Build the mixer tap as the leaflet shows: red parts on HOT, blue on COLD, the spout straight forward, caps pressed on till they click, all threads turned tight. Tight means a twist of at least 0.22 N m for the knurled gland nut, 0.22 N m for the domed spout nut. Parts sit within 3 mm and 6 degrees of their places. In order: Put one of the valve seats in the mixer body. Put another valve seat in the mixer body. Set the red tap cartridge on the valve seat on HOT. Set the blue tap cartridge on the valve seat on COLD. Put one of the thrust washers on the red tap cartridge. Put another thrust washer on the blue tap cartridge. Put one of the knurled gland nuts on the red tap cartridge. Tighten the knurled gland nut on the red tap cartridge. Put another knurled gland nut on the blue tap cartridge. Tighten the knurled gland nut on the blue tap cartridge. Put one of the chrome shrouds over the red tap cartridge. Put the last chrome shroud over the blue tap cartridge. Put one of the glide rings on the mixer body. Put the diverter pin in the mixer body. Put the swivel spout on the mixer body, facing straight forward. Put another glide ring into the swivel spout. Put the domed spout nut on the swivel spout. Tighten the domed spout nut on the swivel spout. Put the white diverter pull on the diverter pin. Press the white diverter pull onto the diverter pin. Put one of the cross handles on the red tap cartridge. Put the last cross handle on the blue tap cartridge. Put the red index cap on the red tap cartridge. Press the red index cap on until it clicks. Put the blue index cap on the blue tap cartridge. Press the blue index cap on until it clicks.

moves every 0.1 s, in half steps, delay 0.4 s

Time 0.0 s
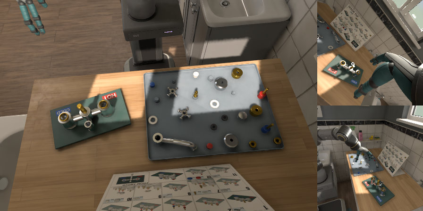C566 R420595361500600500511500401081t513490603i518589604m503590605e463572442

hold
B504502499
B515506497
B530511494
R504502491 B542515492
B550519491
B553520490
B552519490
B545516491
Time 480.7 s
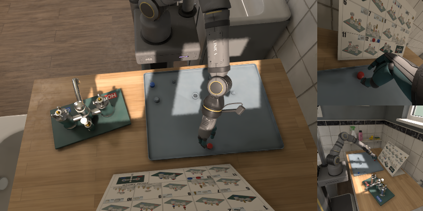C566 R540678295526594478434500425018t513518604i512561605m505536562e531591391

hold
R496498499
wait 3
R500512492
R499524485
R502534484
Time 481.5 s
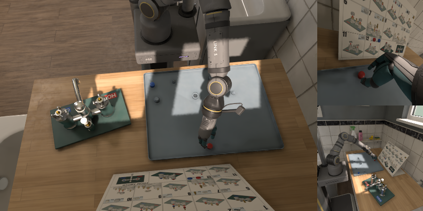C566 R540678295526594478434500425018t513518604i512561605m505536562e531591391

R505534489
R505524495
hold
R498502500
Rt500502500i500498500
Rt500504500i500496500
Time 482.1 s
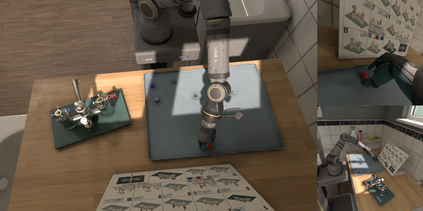C566 R540684293526594478434500425018t513518604i512561605m505536562e533595387

Ri500496500
Rt500504500i500495500
Rt500503500i500495500
Rt500503500i500495500
Rt500503500i501495500
Rt500501500i500498500
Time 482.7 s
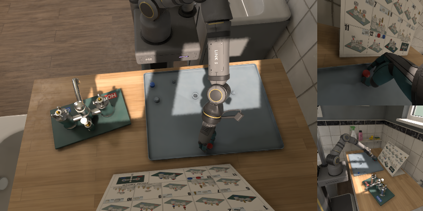C566 R540685293526594478434500425013t513522604i513557605m505536562e533596387

Rt500505499i501495498m500500499
Rt500509498i501491497m500500497
Rt501510497i502490497
Rt501511497i501490497m500500497
Rt501511497m500500497
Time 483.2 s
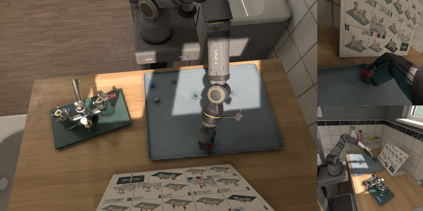C566 R540685293526594478434500425009t513523605i513554606m505536562e533596387

Ri501490497
Rm500500497
hold
R498496500
R496484499m500500498
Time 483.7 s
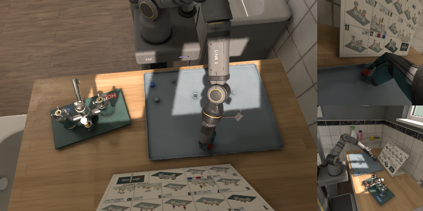C566 R540685293526594478434500425008t513525604i513553605m505537558e533596387

R491472502
R474458508500498500500
R451452518m500501498
R422452527500496500500
R402458535500494500500
R388464542500492500500
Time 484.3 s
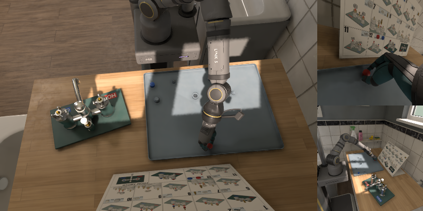C566 R540682293526594478434500425008t513525604i513553605m505537554e531593388

R382466543500492500500
R379466544502494500500
R382464543502494500500
R382464543502494500500
R386466542500492500500
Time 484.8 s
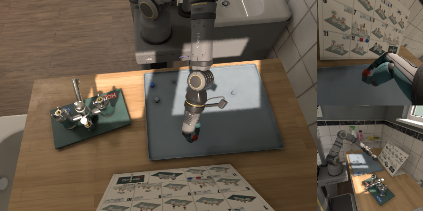C566 R521672300527594478437500422008t513525604i513553605m505538553e519580395

R401472537
R422476529500496500500
R437480523502496500500
R440482521
R438480521500496500500
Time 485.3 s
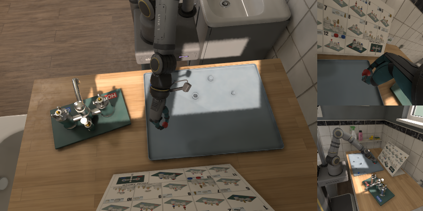C566 R495665310528594480442500419008t513525604i513553605m505538553e499571403

R435480522500496500500
R435480522500496500500
R429478525500494500500
R411474531500494500500
R393468537500492500500
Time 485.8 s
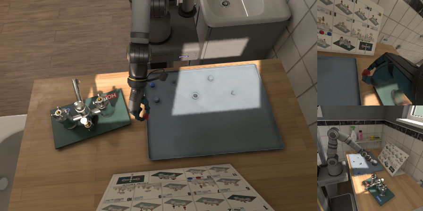C566 R480660316528594481444500417008t513525604i513553605m505538553e490570410

R384466541500492500500
R388466540500492500500
R399470537500494500500
R420480529500496500500
R444500520
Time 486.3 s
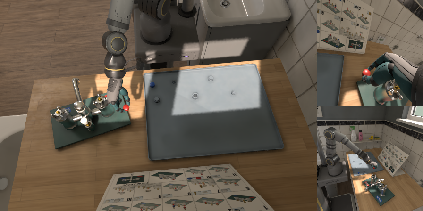C566 R461655323529594482447500415008t513525604i513553605m505538553e489569414

R469512509500498500500
R485512503
hold
R500502500
hold
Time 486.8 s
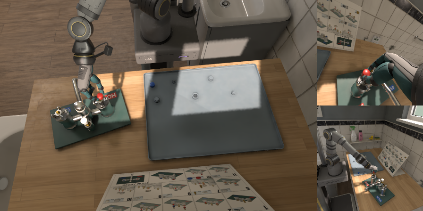C566 R443650330530594483450500413008t513525604i513553605m505538553e485570413

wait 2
R500504500
R500506500
R500510500
R500510498
R500512498
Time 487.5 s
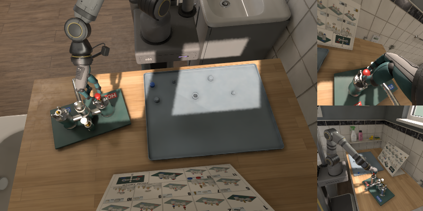C566 R442652331530594483451500413008t513525604i513553605m505538553e484570412

R498510498
R498510500
R498510500
R500510500
R500508498
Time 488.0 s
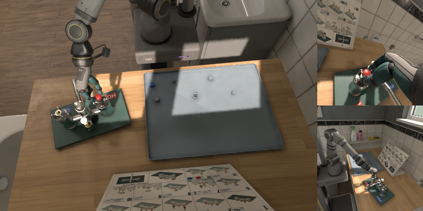C566 R442654331530594483451500413008t513525604i513553605m505538553e483570412

R500506498
R500504498
R500506500
R500506500
R500508500
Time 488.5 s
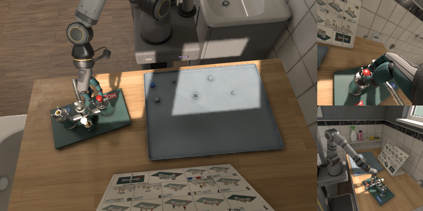C566 R442656331530594483451500413008t513525604i513553605m505538553e483570411

R500508498
R500500498
hold
hold
hold
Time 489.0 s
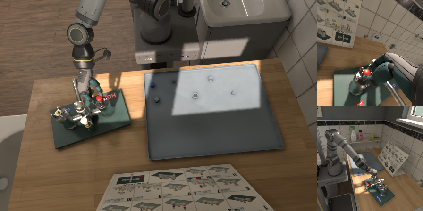C566 R442657331530594483451500413008t513525604i513553605m505538553e482570410

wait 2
Rt501509498i501492498
Rt501504499i501497499
Rt500499500i500501500
Rt500499500i500501500
Rt500498500i500501500
R500496500t500498500i500502500
R500492500t500497500i500503500
R500486500i500503500
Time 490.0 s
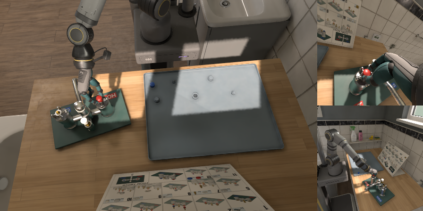C566 R442657331530594483451500413010t513524604i513554605m505538553e482570411

R500486498i500503500m500499504
R500486498m500498506
R500486498t500499500m500499507
R502486498m500500505
R502486498m500500503
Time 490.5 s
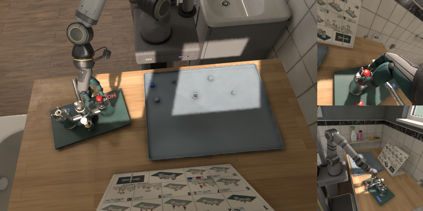C566 R442655331530594483451500413015t513521604i513557605m505538553e483570411

R502490498m500500502
Rm500500502
hold
Rt500501500i500499500m500501501
Rt500504500i500495500
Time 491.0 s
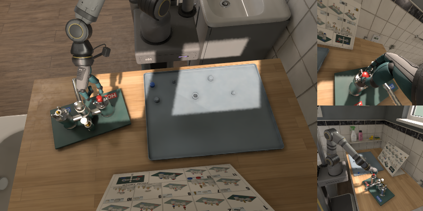C566 R442652331530594483451500413015t513520604i513559605m505536561e485570413

R500498498
Rt500504500i500495500
Rt500504500i500495500
Ri500495500
Rt500503500i501495500
Rt500503500i501495500
